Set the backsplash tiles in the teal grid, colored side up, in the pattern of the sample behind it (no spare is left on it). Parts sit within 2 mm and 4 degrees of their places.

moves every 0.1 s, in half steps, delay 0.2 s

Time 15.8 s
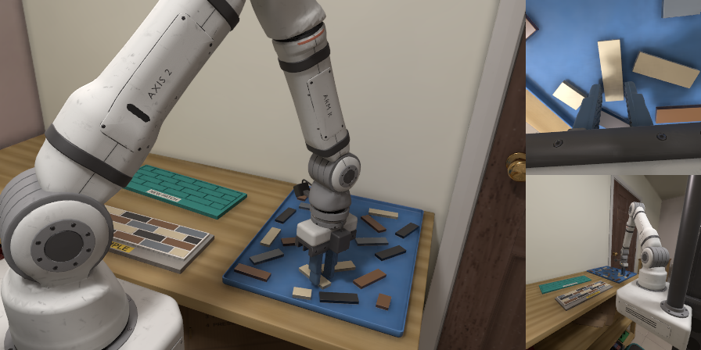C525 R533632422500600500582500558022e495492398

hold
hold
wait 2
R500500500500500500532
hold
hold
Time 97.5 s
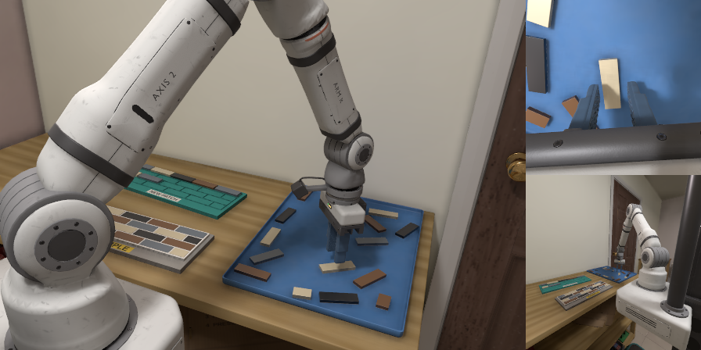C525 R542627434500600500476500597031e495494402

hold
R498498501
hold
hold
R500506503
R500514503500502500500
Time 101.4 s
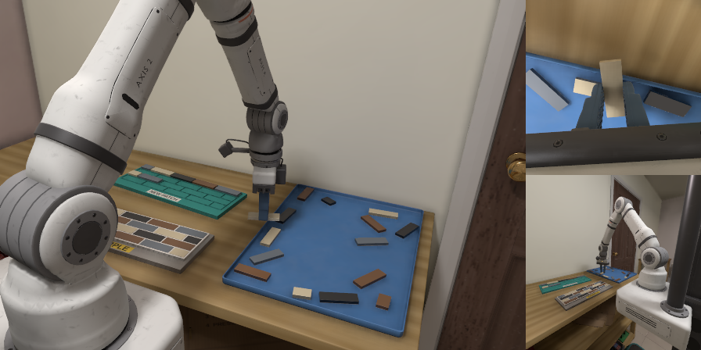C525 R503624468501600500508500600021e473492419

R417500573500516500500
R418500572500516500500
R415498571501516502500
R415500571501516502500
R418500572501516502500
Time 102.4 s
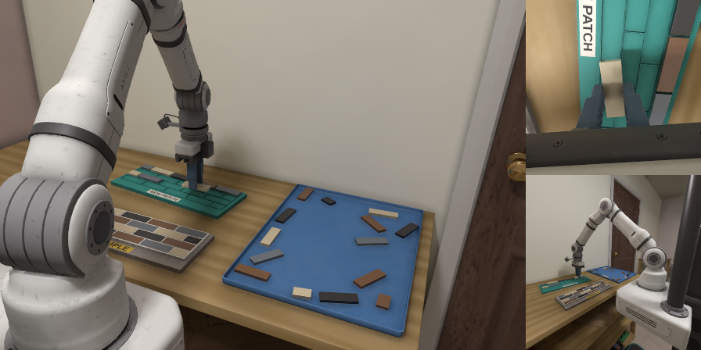C525 R459624504500600499536501593021e450502438

R445512548500516500500
R464510532500514500500
R477506519501510502500
R490500507
R497500502
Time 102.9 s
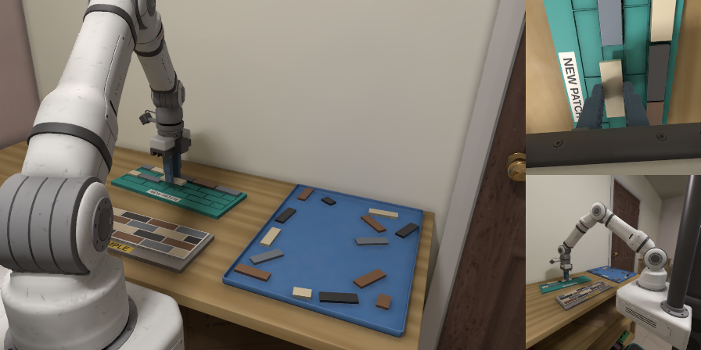C525 R444628518500600499548500588021e442511446

hold
hold
R502502499
R502508499
R503514500
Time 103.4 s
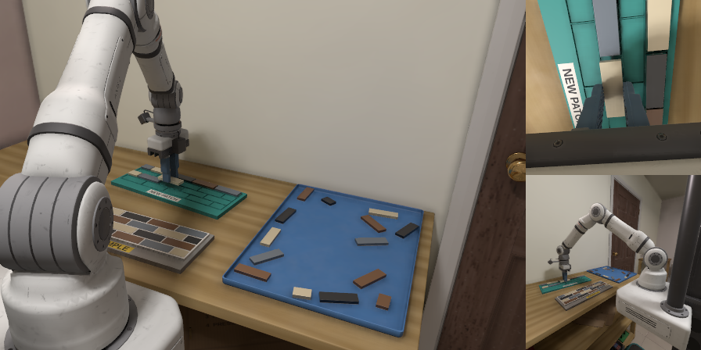C525 R442628519500600500549500587021e442511446

R501514502
R500512500
R500508500
R500506500
R500502500499500498510
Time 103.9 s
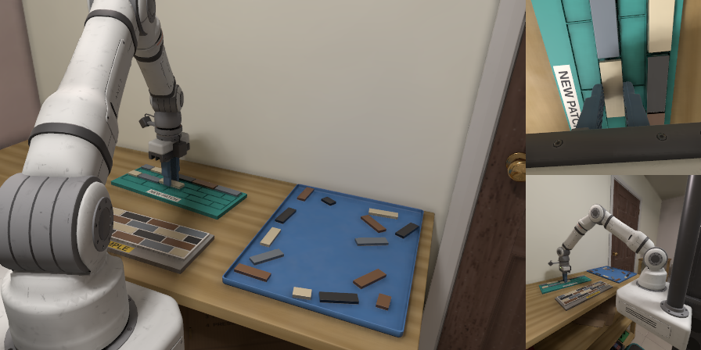C525 R443631519500600500549500587021e442513447

hold
R499500498500500500500
hold
hold
hold
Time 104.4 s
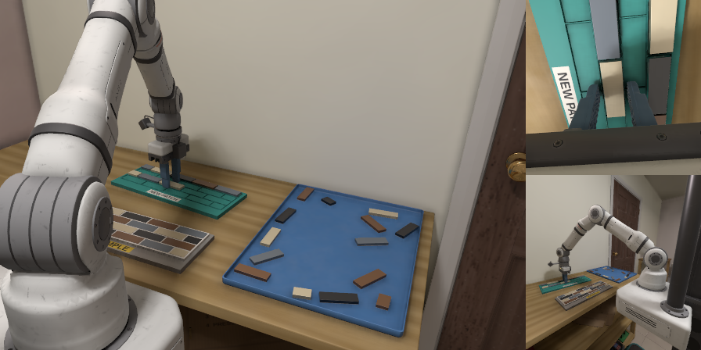C525 R442632519500600500549500587031e442514448

R500488500
R502478499
R509474491500498500500
R516476481500496500500
R529478465500492500500
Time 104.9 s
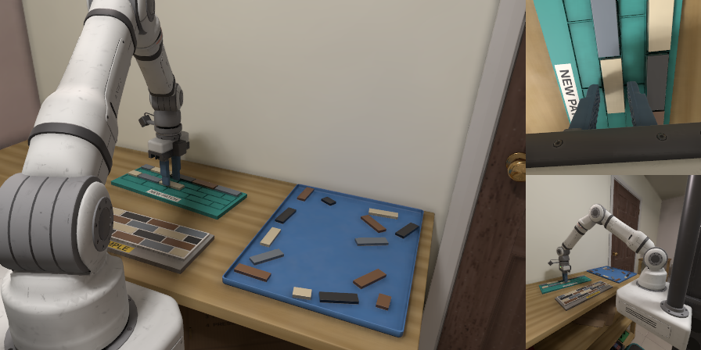C525 R443629519500600500549500587031e442512447

R543478450500490500500
R556484434500490500500
R567488424500492500500
R570494419500492500500
R573494415499490498500
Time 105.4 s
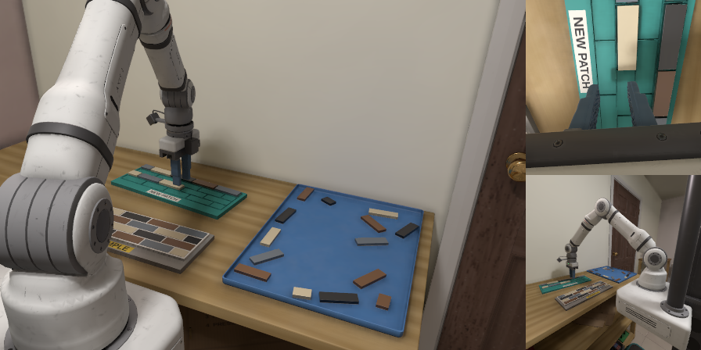C525 R453624507500600500543500590031e446504440

R574498414499490498500
R573498415500490500500
R573500415500490500500
R574500414499490498500
R574500414499492498500
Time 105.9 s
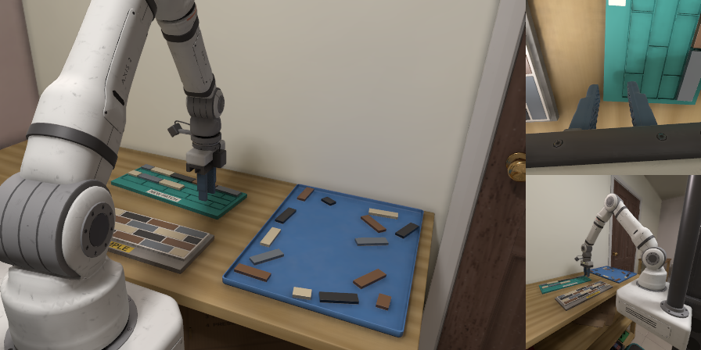C525 R472624486500600501535500594031e456494429

R573500415499492498500
R573500415498490501500
R574498414500490500500
R574498414499490498500
R574500414499490498500
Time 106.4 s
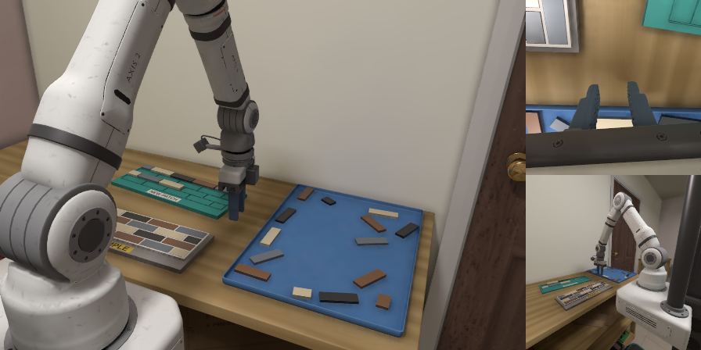C525 R492624464499600500527500596031e467489418

R573500415499490498500
R574500414499492498500
R574500414499492498500
R573500415497492500500
R574504417498490501500
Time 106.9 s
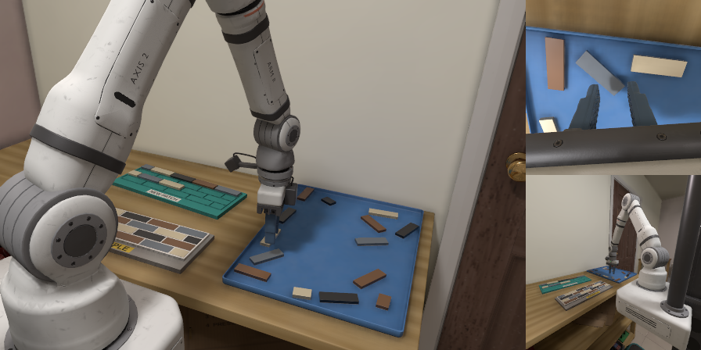C525 R511624442500600501519499598031e477486407

R574506417500490500500
R572510418499490498500
R569510420499490498500
R558512433499490498500
R547510445499492498500
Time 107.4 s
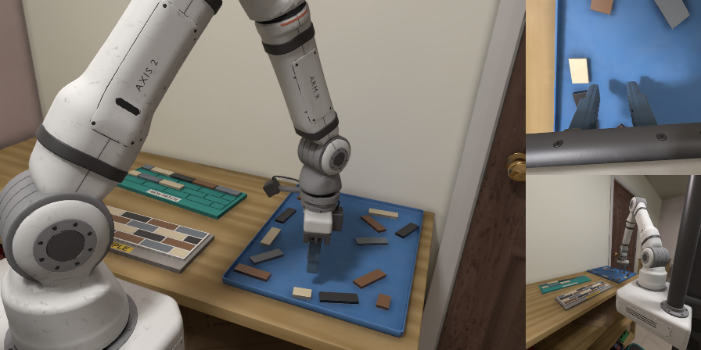C525 R530625421500600500510500599031e488487396

R533508463499494498500
R520506476500494500500
R509504489
hold
hold
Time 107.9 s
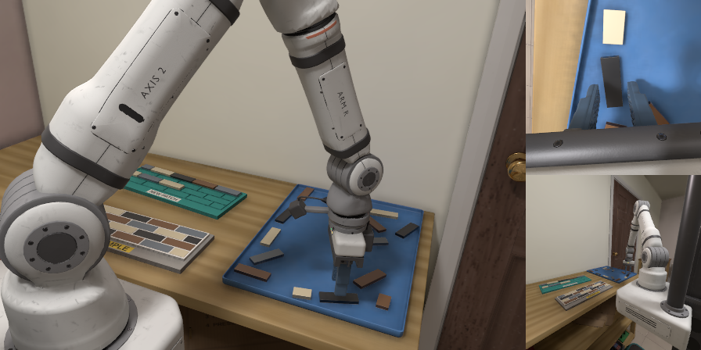C525 R539628411500600501504499600031e496489390

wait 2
R501506502
R501514502
R501520502500502500500
R500522500
R500520500
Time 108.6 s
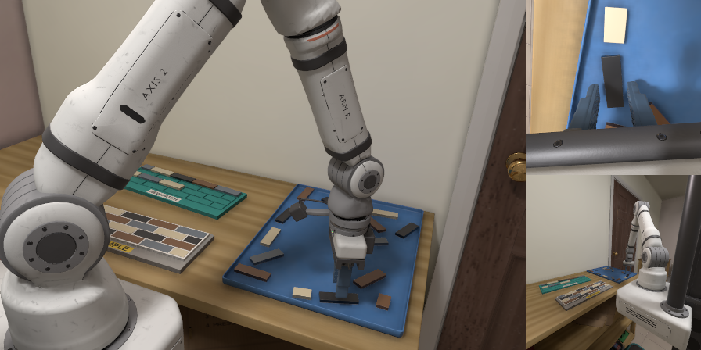C525 R540629411500600500504500600031e497490390

R500516500
hold
R500504500
hold
R500500500500500500469
